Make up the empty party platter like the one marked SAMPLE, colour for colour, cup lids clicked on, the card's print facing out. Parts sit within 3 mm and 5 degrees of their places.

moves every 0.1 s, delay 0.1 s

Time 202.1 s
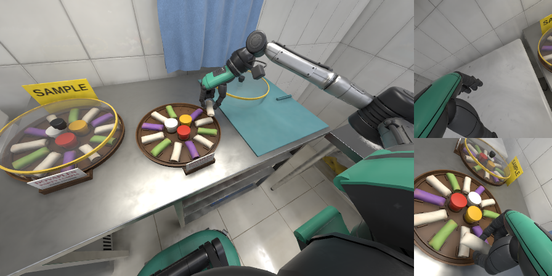C551 R508578352501600500400501496010t516530624i516564625m507545563r490543556l478542551e597538304 L366522230500600500571500429096t515512623i521394624m504394625r487393622l472396602e395532153 E474538

R458513516501506501500
R469513511501504500500
R480511507
R491506504
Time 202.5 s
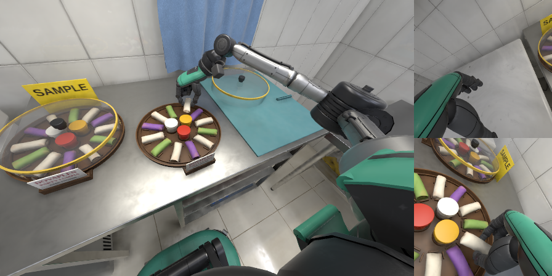C551 R488584359501600500400501506010t516530624i516564625m507545563r490543556l478542551e580543313 L366522230500600500571500429096t515512623i521394624m504394625r487393622l472396602e395532153 E474538

R498502502501501501500
R500500500
hold
R500501500
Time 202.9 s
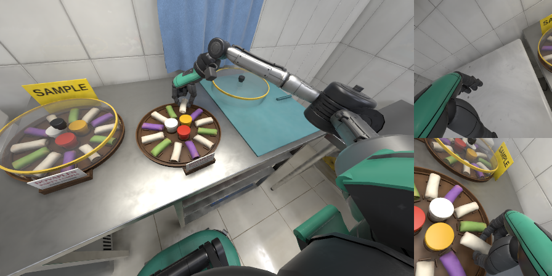C551 R487585360500600500400500507010t516530624i516564625m507545563r490543556l478542551e580543313 L366522230500600500571500429096t515512623i521394624m504394625r487393622l472396602e395532153 E474538

R500505500
R500510499
R500513499
R500512499
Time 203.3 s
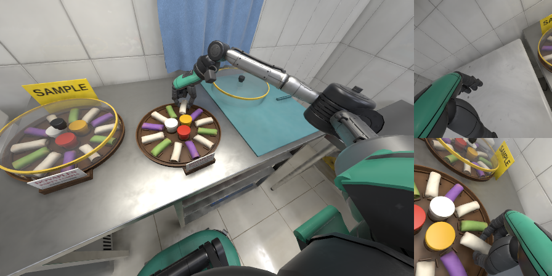C551 R487587360500600501400500507010t516530624i516564625m507545563r490543556l478542551e580544313 L366522230500600500571500429096t515512623i521394624m504394625r487393622l472396602e395532153 E474538

R500509500
R500506500t501509498i501491498
R500504500t500503499i500497499
R500503499t500499500i500501500
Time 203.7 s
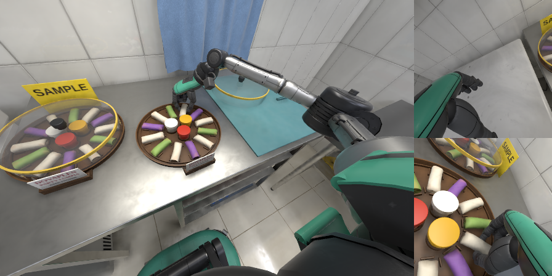C551 R487591360500600500400500507010t516530624i516565625m507545563r490543556l478542551e580546313 L366522230500600500571500429096t515512623i521394624m504394625r487393622l472396602e395532153 E474538

R501502499t500499500i500501500
Rt500498500i500502500
Rt500498500i500502500
Rt500498500
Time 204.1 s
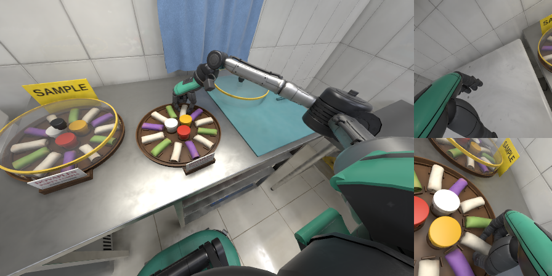C551 R487592359500600501400500507013t515528624i515567625m507545563r490543556l478542551e580546313 L366522230500600500571500429096t515512623i521394624m504394625r487393622l472396602e395532153 E474538

Rt500497500i500502500
R501500500
R501498500i501503500
R500490500t501498500
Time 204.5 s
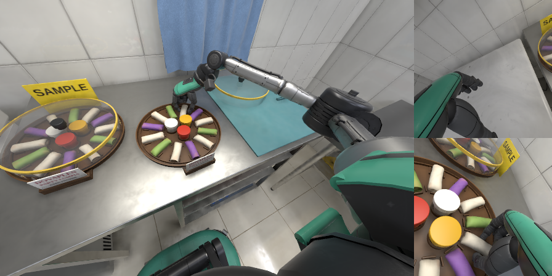C551 R487592359500600500400500507015t515526623i515568625m507545563r490543556l478542551e580546313 L366522230500600500571500429096t515512623i521394624m504394625r487393622l472396602e395532153 E474538

R501478501t500499500i500501500m500499502r500499502l500499501
R507465505500502500500t500499501m500499506r500498503l501498503e503485501
R513457510500504500500i499500501r500498507l501498506e506481500
R517455513500506500500m500500506r500500504l500500504
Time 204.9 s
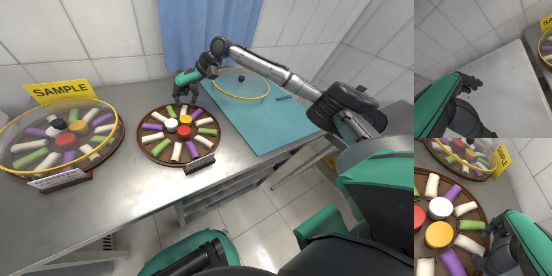C551 R489581361500600501400500509017t515525624i516570625m507544567r490542558l478540553e581543313 L366522230500600500571500429096t515512623i521394624m504394625r487393622l472396602e395532153 E474538

R518460514500507500500t500499500m500500506r500500503l500500502
R515468512500506500500r500500502l500500502
R510477508
R505488503499501500500r500500502
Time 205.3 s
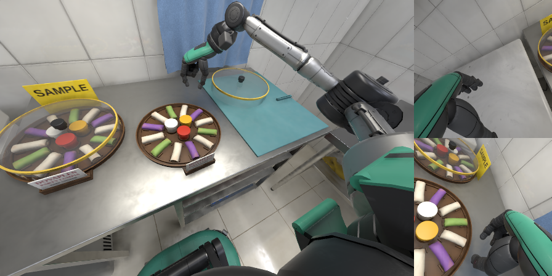C551 R496566366500600501402500518018t515524624i515570626m507544573r490541563l478540557e583537313 L365522230500600500571500429096t515512623i521394624m504394625r487393622l472396602e395532153 E474538

Rr500500502l500500501
R500500500m500500501
Rr500499501
hold
Rt500496501i500506501m499500504
Rt499486502i500517502m499504521
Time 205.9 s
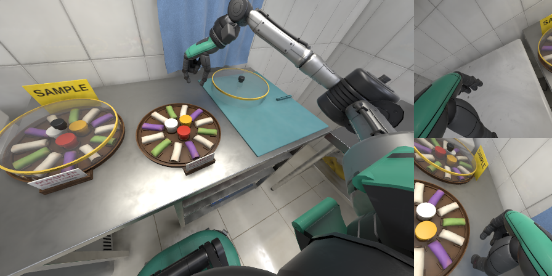C551 R496564367500600500402500518018t515523624i515570626m507544574r490541566l478540559e583536313 L365522230500600500571500429096t515512623i521394624m504394625r487393622l472396602e395532153 E474538

Rt500474501i503524501m498525542l501499501
Rt500470498i507526498m498548545
Rt500478497i506519497m501556527
Rt500489497i505510497m502535507
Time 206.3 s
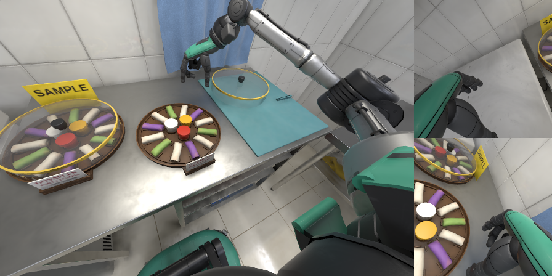C551 R496564367500600500402500518067t515499626i518595627m504567618r490540566l479539559e583536313 L365522230500600500571500429096t515512623i521394624m504394625r487393622l472396602e395532153 E474538

Rm502518499
Ri502503499
hold
hold
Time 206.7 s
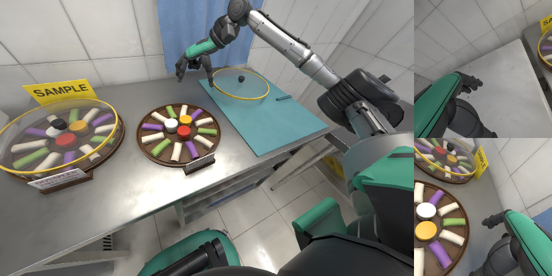C551 R496564367500600500402500518096t515488623i523602626m506605625r490540566l479539560e583536313 L365522230500600500571500429096t515512623i521394624m504394625r487393622l472396602e395532153 E474538

R508500506501502500500t500510501i500496500m500495500
R516500513501504500500t500515501i500490500m500489500
R526501520500507500500t500516501i500490500m500488500
R533502526500510500500t500514500i500493499m500488500
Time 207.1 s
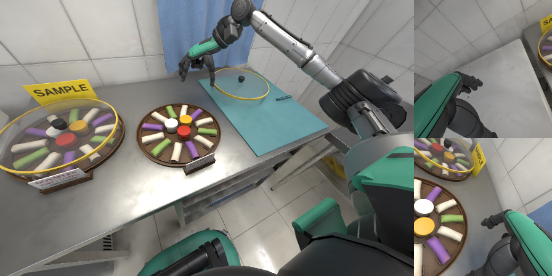C551 R500564369500600501402500521087t515497624i523598627m506600625r490540566l479539560e584536312 L365522230500600500571500429096t515512623i521394624m504394625r487393622l472396602e395532153 E474538

R541502532500515499500t500514500i500492499m500488500
R546502536500519499500t500514500i500489500m500488500e512495494
R549502539500521500500t500505500i500489500m500488500e510494495
R551502540501522500500t500503500i500488500m500489500e507495497
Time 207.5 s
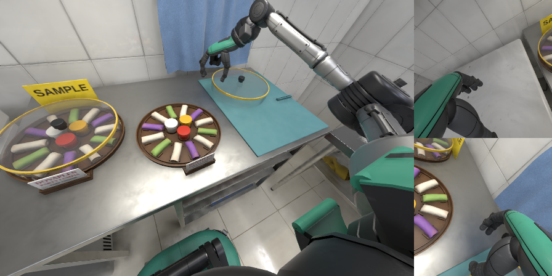C551 R517565382501600500409501541056t515515624i523586625m506585625r490540566l479539560e589535310 L366522230500600500571500429096t515512623i521394624m504394625r487393622l472396602e395532153 E474538

R550502539501521499500t500502500i500495500m500495500
R548502538501519499500i500495500m500497500
R542502534501516500500t500499500i500499500
R535501529501512500500t500504500i500496500m500497500r500500499l500500499
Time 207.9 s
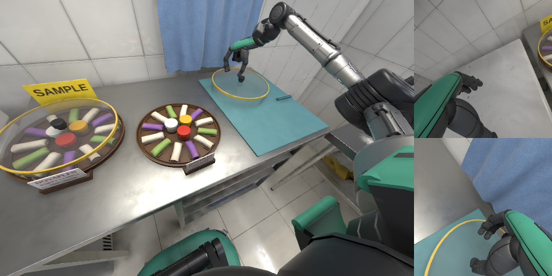C551 R538566399501600500425501567042t515518624i523576625m506575625r490540566l479539560e590534309 L366522230500600500571500429096t515512623i521394624m504394625r487393622l472396602e395532153 E474538

R526501522501508499500t500501500i500499500m500499500r500500501l501500500
R518500515500505499500t500504500i500498500m500498500r500500501l501500500
R508500507t499500500i500501500m500501500l500500501
Rt500499500
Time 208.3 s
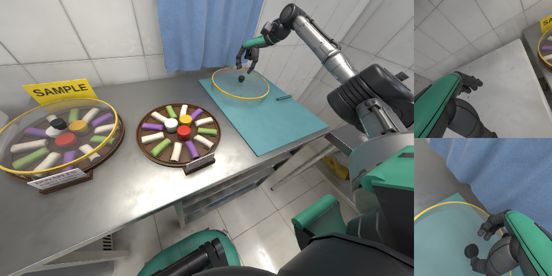C551 R551567409501600500435501576038t515520624i523573625m506573625r490540566l479539559e585533312 L366522230500600500571500429096t515512623i521394624m504394625r487393622l472396602e395532153 E474538

Rt500499500
R500499500
hold
hold
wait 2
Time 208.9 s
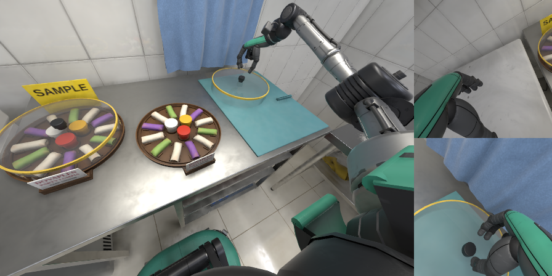C551 R551567409502600500435501576039t515520624i523574626m506574625r490540566l479539560e585533312 L366522230500600500571500429096t515512623i521394624m504394625r487393622l472396602e395532153 E474538

R500506500
R500513500
R500518500500499501500
R500518499
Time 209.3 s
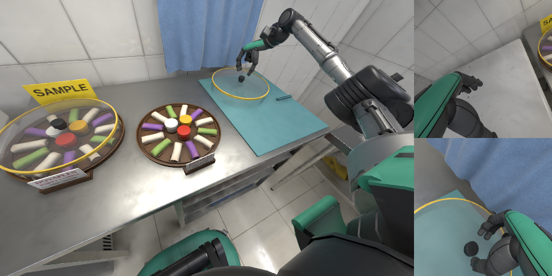C551 R551571409502600500435501576039t515520624i523574626m506574625r490540566l479539560e585534312 L366522230500600500571500429096t515512623i521394624m504394625r487393622l472396602e395532153 E474538

R500515499
R500511500t500503500i500497500m500497500
R500508500t500505500i500495500m500495500
R500506500t500505500i500495500m500495500
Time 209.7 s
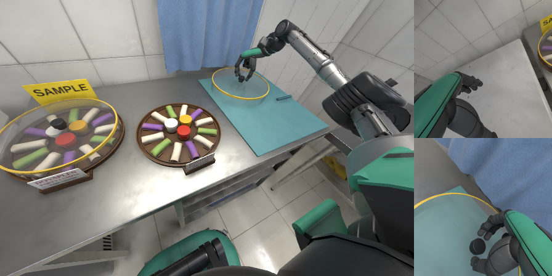C551 R551577409501600500435501576036t515521624i523572626m506572625r490540566l479539560e586537311 L366522230500600500571500429096t515512623i521394624m504394625r487393622l472396602e395532153 E474538

Rt500504500i500495500m500495500
R500500500t500504500i500495500m500495500
Rt500504500i500495500m500495500
Rt500499500i500499500m500495500
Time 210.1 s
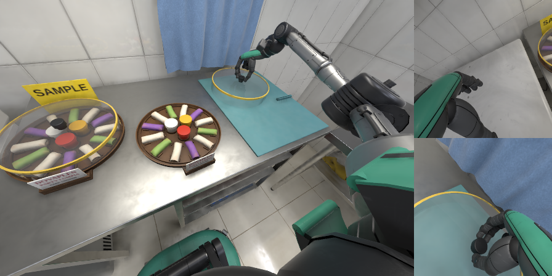C551 R551578409501600500435501576026t515526624i524567626m506566625r490540566l479539560e586537311 L366522230500600500571500429096t515512623i521394624m504394625r487393622l472396602e395532153 E474538

Rt501506499i500496499m500497499r500500499l500500499
Rt502520494i499490497m500492496r500500497l500500498
Rt503531489i498485495m499488494l501500497
R500500499t503531488i498485495m499487494r500500497
Rt503531488i497484494m500486494r500500497l501501497
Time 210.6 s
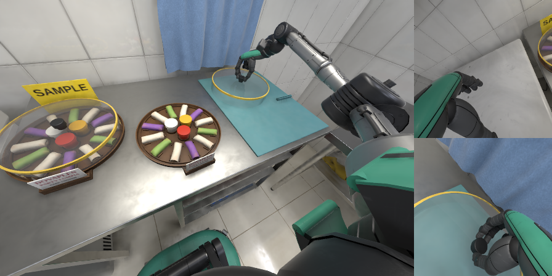C551 R551578409501600500435501576021t515528624i524565625m506564625r490540564l479539558e586537311 L366522230500600500571500429096t515512623i521394624m504394625r487393622l472396602e395532153 E474538

Ri497483494m500486494r500500497
Rt504531488r500500497l500500498
Rr500500497l500500498
R500498500
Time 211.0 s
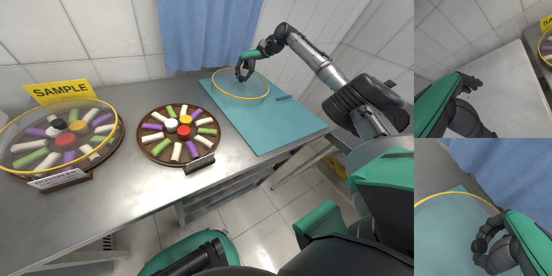C551 R551578409501600500435500576021t514528624i524565625m506564625r490540560l479540555e586537311 L366522230500600500571500429096t515512623i521394624m504394625r487393622l472396602e395532153 E474538

R500490500r500501497l500501498
R499482498t504532487m500485493l500501498
R492478491t505534486i497482494e508490496
R485479482r499501499l500501499
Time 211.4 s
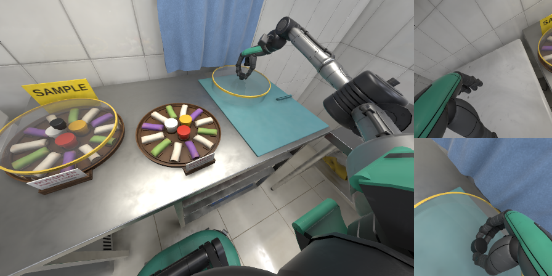C552 R550574408501600500435501576021t515528624i524565625m506564625r490541557l478541552e586536311 L366522230500600500571500429096t515512623i521394624m504394625r487393622l472396602e395532153 E474538

R476483471l500501499
R469488462
R463489456t503533486i498481493r500502499
R460489454
